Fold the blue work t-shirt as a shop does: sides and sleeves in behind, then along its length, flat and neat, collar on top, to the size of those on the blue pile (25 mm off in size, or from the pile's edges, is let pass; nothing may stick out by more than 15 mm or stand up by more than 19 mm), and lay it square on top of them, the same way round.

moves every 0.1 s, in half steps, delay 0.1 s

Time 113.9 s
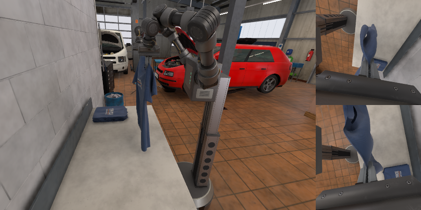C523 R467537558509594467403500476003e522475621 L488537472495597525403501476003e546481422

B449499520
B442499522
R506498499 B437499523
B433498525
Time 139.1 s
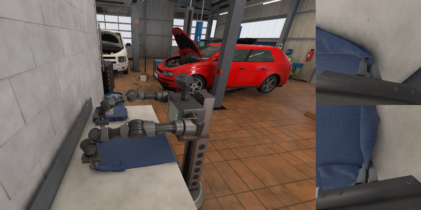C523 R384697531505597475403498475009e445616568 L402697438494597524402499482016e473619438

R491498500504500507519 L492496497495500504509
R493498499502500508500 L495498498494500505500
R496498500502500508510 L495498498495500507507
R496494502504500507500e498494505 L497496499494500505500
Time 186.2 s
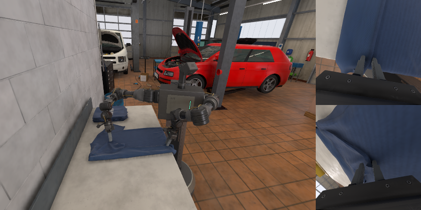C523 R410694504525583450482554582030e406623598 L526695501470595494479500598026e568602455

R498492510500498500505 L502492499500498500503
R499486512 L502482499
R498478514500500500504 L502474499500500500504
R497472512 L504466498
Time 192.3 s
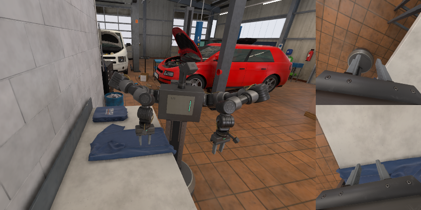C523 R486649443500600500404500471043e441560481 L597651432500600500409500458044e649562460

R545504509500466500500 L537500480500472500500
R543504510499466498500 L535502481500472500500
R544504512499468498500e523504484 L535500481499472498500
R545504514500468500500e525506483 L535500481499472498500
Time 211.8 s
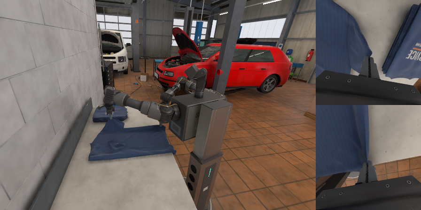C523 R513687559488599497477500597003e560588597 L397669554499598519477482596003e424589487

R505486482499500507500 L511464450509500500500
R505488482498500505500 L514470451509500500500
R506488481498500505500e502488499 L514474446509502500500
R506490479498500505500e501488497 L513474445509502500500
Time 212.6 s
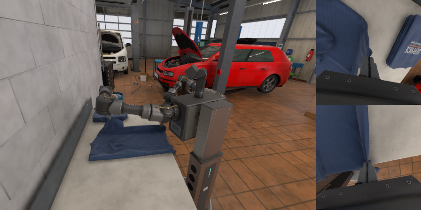C523 R515683551480598495477500597003e561584597 L402658532498595532478469592003e423592453

R505496478498500505500 L515494439509502500500
R505500478498500505500 L513498440509500500500
R506500479498500505500 L513502440509500500500
R507502479498500505500 L515504439508500498500
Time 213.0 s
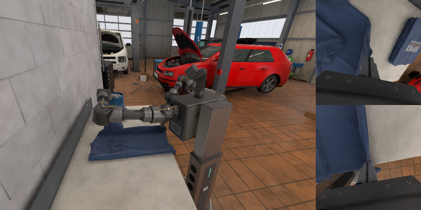C523 R516682547476597495477500597003e561585596 L404657521498593537478463590003e426598441

R507502479498500505500 L515506439509502500500
R506504477499500507500 L515508439509502500500
R506504479499500507500 L516512441509500500500
R506504479498500505500 L514514442509500500500
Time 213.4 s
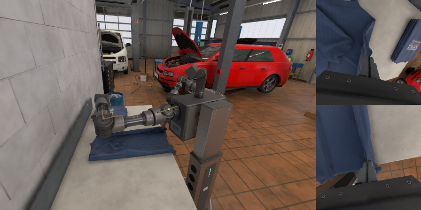C523 R517683542472596493477500597003e559586595 L408659507498590544479457588003e433611424

R506504479498500505500 L513514445509500500500e538534441
R506506479498500505500 L513516445506502499500e541516442
R505510482 L515524444506502499500e546510440
R505512484500500504500 L514530446506502499500e551506440
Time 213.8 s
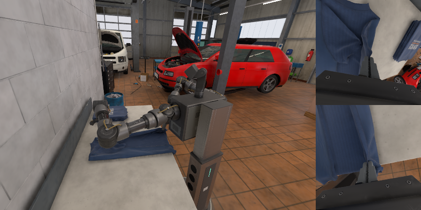C523 R518684538469595492477500597003e557588594 L411663496499587549480452585003e441616412

R505514484500500504500 L512536447507500501500e551502441
R505514482498500505500 L511540450507500501500e550498447
R505516482498500505500 L512542452507500501500e550502451
R505516482 L510544457506500499500
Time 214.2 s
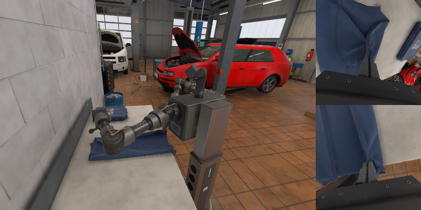C523 R519687534465593492477500597003e555591592 L413671486498585553480448583003e451616401

R505518482499500503500 L508548463505502497500
R505518482 L507550468
R505518482 L506550475
R504514485e488526490 L505546482501502497500
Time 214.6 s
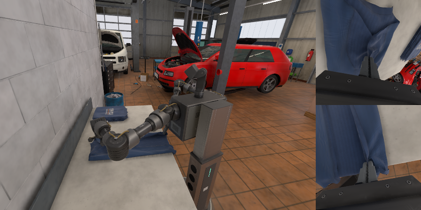C523 R520691531464593491477500597003e553595590 L414681479500583555480446582003e457618396

R504510489e495528498 L503534488e505510497
R503508492e499526503 L501522493
Re497516499 L501510497
hold
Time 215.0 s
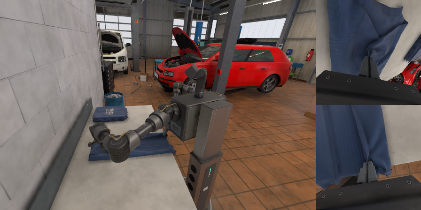C523 R520693529464593491477500597003e552600589 L414686477501583556481446582003e458620396

hold
hold
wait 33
L502506499
R502504499 L501514497
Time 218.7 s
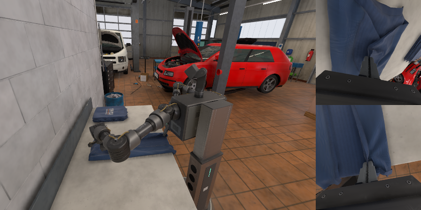C523 R520693529464593491477500597003e552600589 L414686477501583556481446582003e458619396

R502508499501498502500e502516504 L499524494
R502510499e503526505 L498530492
R502508499e504530507 L498528492
Re501524506 L502520495
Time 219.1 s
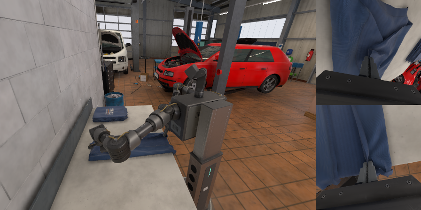C523 R520694529464593491476500597003e552604590 L414691476501583556481446582003e458621396

R499502498
hold
hold
hold
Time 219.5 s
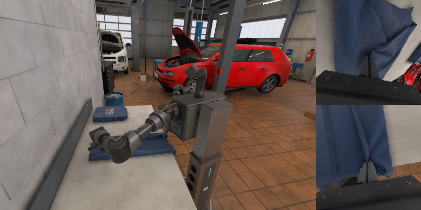C523 R520695529464593492477500597003e552606591 L414693475501583556481446582003e458621396

hold
L500500500
R502500499500500500505 L499500498500500500506
R502500495 L501500497
R503500492500500500508 L502498495501500502513
R503498492 L501498493
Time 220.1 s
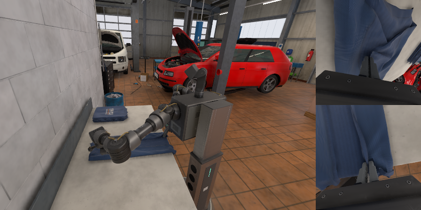C523 R520695528464593492476500597013e552606590 L414693475501583556481446582014e459621396

R504498494500502500507 L503498492500500500508
R502498495 L503500492
R502500495498500501505 L503500492500500500506
R501498497 L502498490
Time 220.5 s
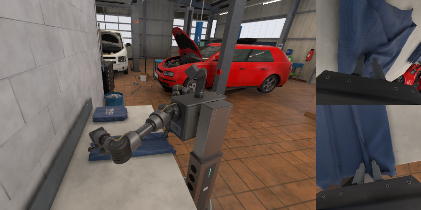C523 R521695527464593492477500597026e551606589 L415693473501583556481446582030e460621395

R502494499500500500504 L504494489500500500505
R503484501 L505488487
R504476500500500500504 L503480488500500500504
R503468501 L503474488e512500492
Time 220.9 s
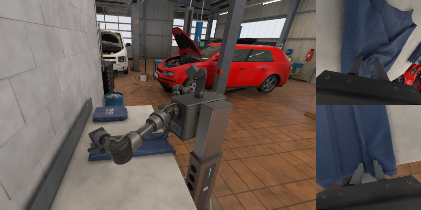C523 R521693526463593491477500597034e551603589 L415691471501583556481445582039e461620393

R503464501 L503470492
R502462504501500497500 L501466497
R500462504502500495504 L499464507499500503500
R495460509501500493500 L496458520
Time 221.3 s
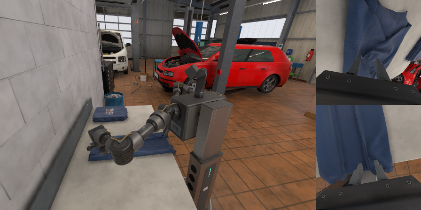C523 R522686527464593491477500597034e551598589 L415686470501583556481445581039e463619392

R492458515501500493500 L493454532499498503503
R489454523503500492500 L490448547
R488452526503500492504 L487444560499498503504
R484450530503500492500 L483438571e450492540
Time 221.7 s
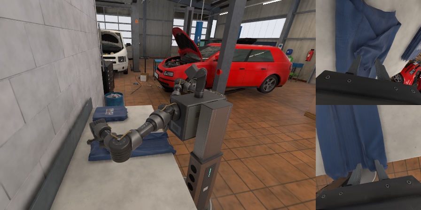C523 R520677530469595493477500597042e555588590 L414675477499583555481446582043e457616396

R481448534501500493500 L481434579499498503500
R481450534501500493500 L481436580
R485456532501500493500 L485444574501500502500e450468547
R489468523 L488456557501500502500e463472538
